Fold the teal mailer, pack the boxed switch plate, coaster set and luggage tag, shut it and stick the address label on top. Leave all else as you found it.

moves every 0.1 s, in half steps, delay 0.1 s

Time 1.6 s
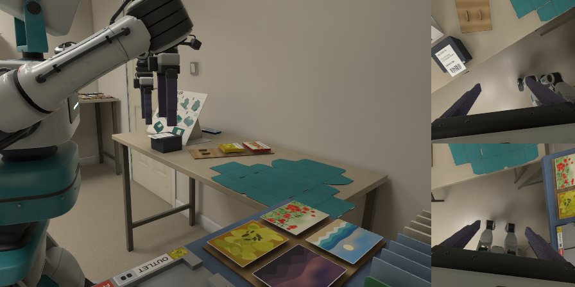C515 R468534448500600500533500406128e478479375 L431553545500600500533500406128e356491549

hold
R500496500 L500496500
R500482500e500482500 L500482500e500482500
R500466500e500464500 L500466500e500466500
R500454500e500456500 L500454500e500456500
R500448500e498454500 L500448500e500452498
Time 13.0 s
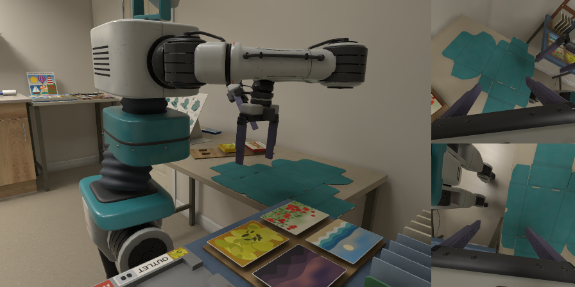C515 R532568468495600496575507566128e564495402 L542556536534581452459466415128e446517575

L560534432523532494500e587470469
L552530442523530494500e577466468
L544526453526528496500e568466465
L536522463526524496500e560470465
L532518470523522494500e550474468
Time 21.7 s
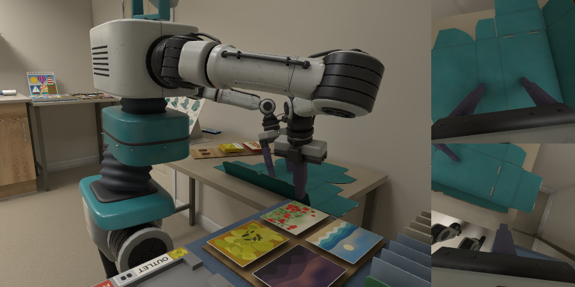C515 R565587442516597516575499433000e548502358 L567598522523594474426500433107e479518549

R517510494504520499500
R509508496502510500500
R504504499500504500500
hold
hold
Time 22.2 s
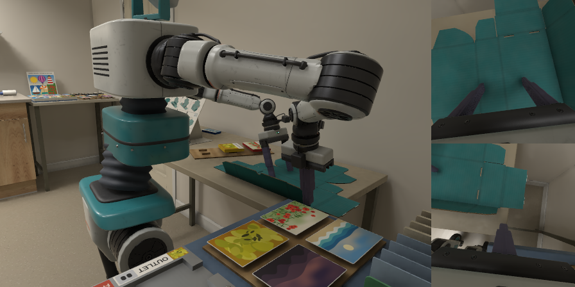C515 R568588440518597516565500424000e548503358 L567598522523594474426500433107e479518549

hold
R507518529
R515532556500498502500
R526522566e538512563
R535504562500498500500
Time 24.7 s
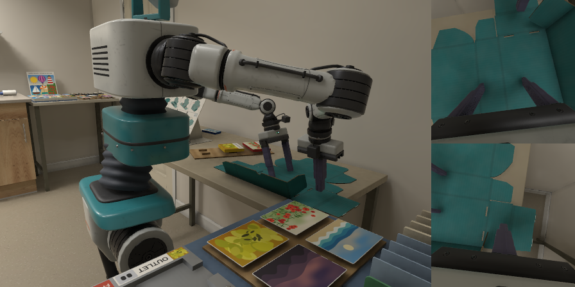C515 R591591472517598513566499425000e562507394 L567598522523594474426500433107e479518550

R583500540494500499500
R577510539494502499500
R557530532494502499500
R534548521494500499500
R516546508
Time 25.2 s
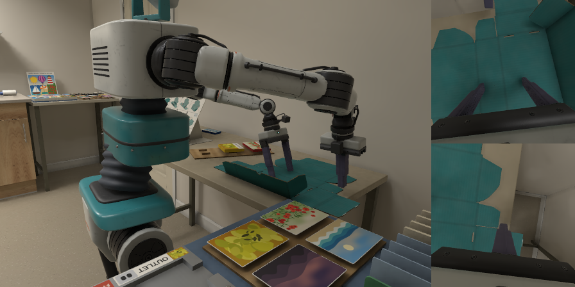C515 R610594481516598508566495425000e561511415 L567598522523594474426500433107e479519550

R505532503
R496516507
R491506512
R491502512505500505500
R496494507511500510500
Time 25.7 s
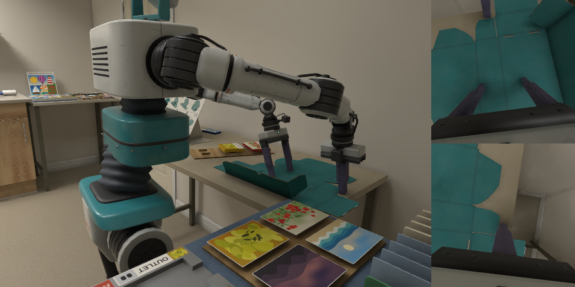C515 R610599483517598507566494425000e561513417 L567598522523594474426500433107e479519550

R496488507518500516500
R496484507521500518500
R494482510523500519500
R493478512523500519500
R489476515518500516500
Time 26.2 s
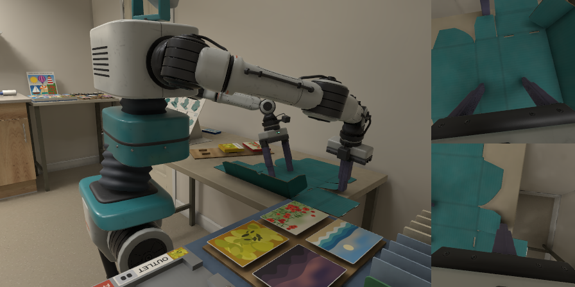C515 R610595483502597523565516426000e561514411 L567598522523594474426500433107e479519550

R488476517516500515500
R484478520513500511500e503492495
R481482523508500508500
R476484528505498505500
R474488531
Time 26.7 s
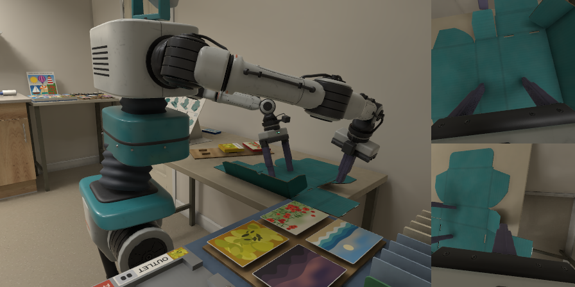C515 R606588487493594534563530429000e561512410 L567598522523594474426500433107e479518549

R474490531
R471494534
R470502538
R468506538
R466514539
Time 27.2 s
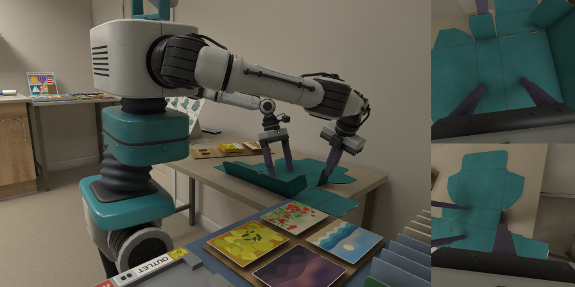C515 R599586496493594534563531429000e561512412 L567598522523594474426500433107e479518549

R466522539
R474530531
R481530523
R489524515
R496514509
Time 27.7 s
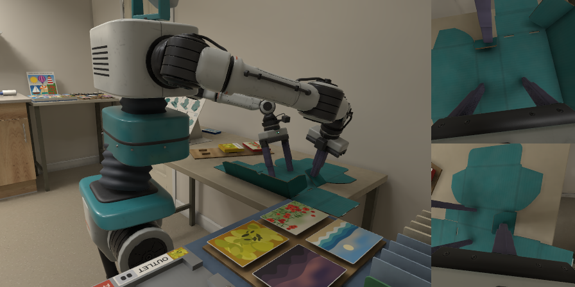C515 R591592504492594534563531429000e560516417 L567598522523594474426500433107e479518549

R499506504
hold
hold
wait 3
R502504500
hold
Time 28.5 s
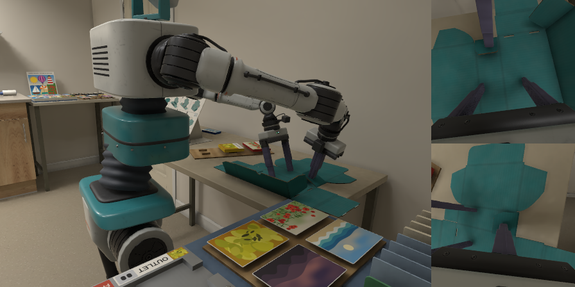C515 R591593505492594534563531429000e560516417 L567598522523594474426500433107e479518549

hold
hold
R512480489
R521456475e514470480
R530438460493500497500
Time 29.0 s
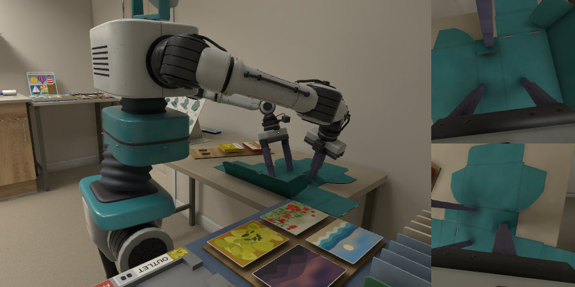C515 R592590503492594534563531429000e561513415 L567598522523594474426500433107e479518549

R531438448487500497500
R531452433485500497500
R530470419485498495500
R528486411485498495500
R526496410485500495500
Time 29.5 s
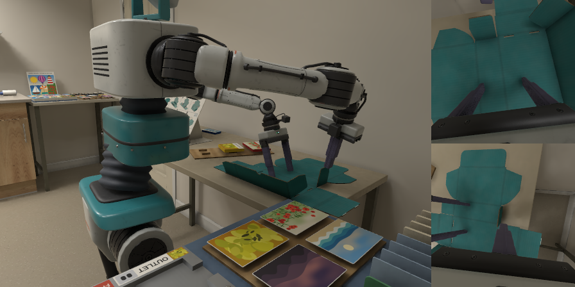C515 R600577485496597523565520427000e563505405 L567598522523594474426500433107e479518549

R524510410485500497500e500488455
R520522409483500498500e499490459
R516532412483498496500
R513540417485498495500
R511552425485500495500
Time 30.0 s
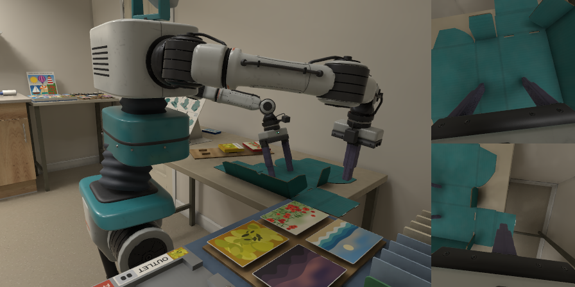C515 R605582460500600509566507425000e562504393 L567598522523594474426500433107e479518549

R510564436485500495500
R507568459485498495500
R504564481485498497500
R501548496491500498500
R500532502
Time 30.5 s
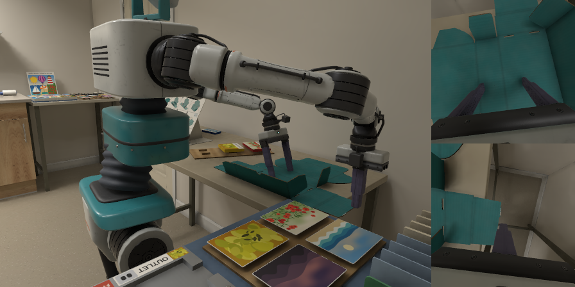C515 R606598448504600495566494426000e561510394 L567598522523594474426500433107e479518550

R497518505
R493504512
R495494512505500505500
R499488506511500510500
R497482507518500514500
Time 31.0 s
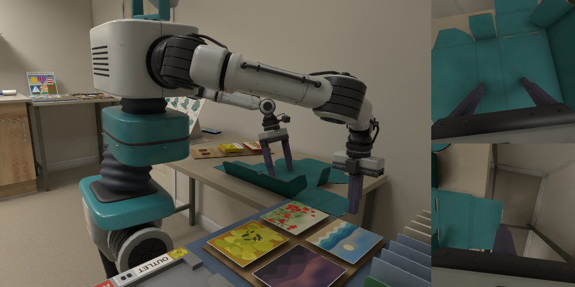C515 R605600449502600497566497425000e561511393 L567598522523594474426500433107e479518549

R498480509521500518500e499494486
R496478509521500520500e500494490
R495476512521500520500
R491474514520500516500
R488474517515500513500
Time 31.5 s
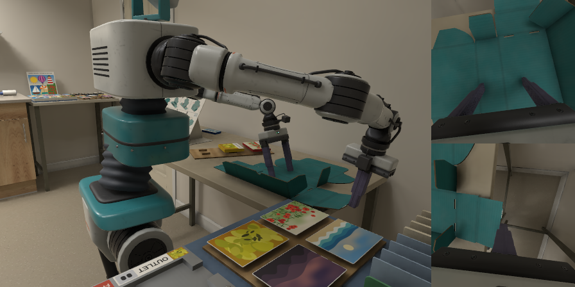C515 R605594450487598513565518426000e561510391 L567598522523594474425500433107e479519550

R485474522510498508500
R483476525
R481482525
R481486525500500502500
R480474527
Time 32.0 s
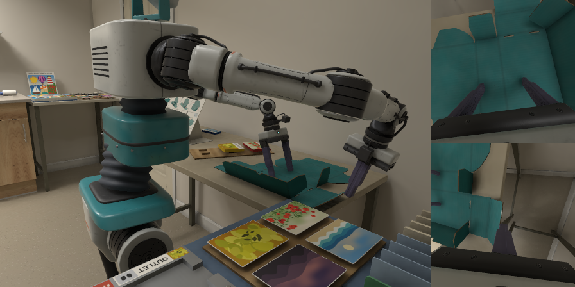C515 R601587454482596520564527428000e561509389 L567598522523594474425500433107e479519550

R478458530
R473448533
R468448540
R462456546e504478507
R457462551
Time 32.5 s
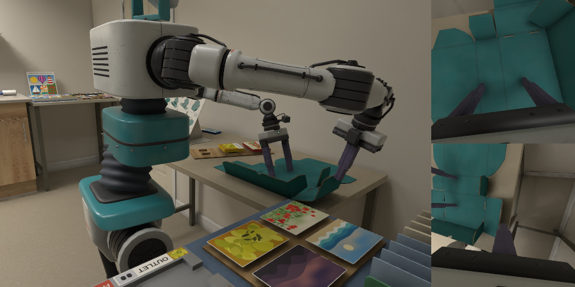C515 R593575463482596520564527428000e562504390 L567598522523594474425500433107e479519550

R450470559
R447480564
R445492564
R451496561502498501500
R472488539504486499500
